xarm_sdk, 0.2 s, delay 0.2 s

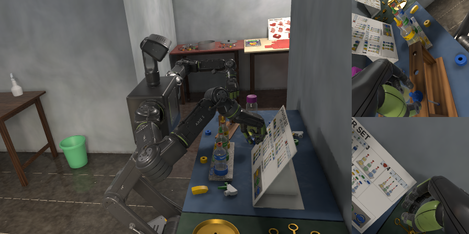R 449 -288 1113, 10 2 -99, 97 21 10, 4, tips 15 37 125, 24 56 125, 6 56 125, -10 40 66, -21 40 60. L 342 433 969, 0 0 -100, -6 100 0, 14, tips 15 -26 125, 15 -68 126, 6 -43 74, -10 -40 66, -21 -39 59. Base. Camera 408 -1219 1642, -22 89 -41, 98 19 -11
right.set_servo_cartesian([448.8, -287.9, 1112.6, 174.0, 0.3, 102.2])
right.set_gripper_position(33)
right.move_thumb(15.3, 37.5, 124.8)
right.move_index(24.2, 56.5, 125.2)
right.move_middle(6.2, 55.9, 125.1)
right.move_ring(-9.7, 40.3, 65.8)
right.move_little(-21.3, 39.5, 59.7)
left.set_servo_cartesian([342.3, 433.0, 969.5, 179.9, 0.2, -176.7])
left.set_gripper_position(128)
left.move_thumb(15.0, -26.2, 124.6)
left.move_index(15.3, -67.9, 125.5)
left.move_middle(6.2, -43.4, 74.2)
left.move_ring(-9.7, -39.8, 65.7)
left.move_little(-21.4, -39.0, 59.5)
base.move(0.0, 0.0, 0.0)

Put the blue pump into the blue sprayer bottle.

right.set_servo_cartesian([448.7, -288.1, 1112.6, 173.9, 0.3, 102.2])
right.set_gripper_position(34)
right.move_thumb(15.2, 37.7, 124.8)
right.move_index(24.2, 56.3, 125.1)
right.move_middle(6.5, 55.5, 125.7)
right.move_ring(-9.7, 40.3, 65.4)
right.move_little(-21.1, 39.5, 59.7)
left.set_servo_cartesian([341.9, 433.2, 968.1, 179.9, 0.3, -176.6])
left.set_gripper_position(80)
left.move_thumb(15.0, -32.2, 124.6)
left.move_index(15.3, -62.9, 125.5)
left.move_middle(6.1, -43.6, 74.3)
left.move_ring(-9.7, -39.8, 65.9)
left.move_little(-20.6, -38.8, 59.5)
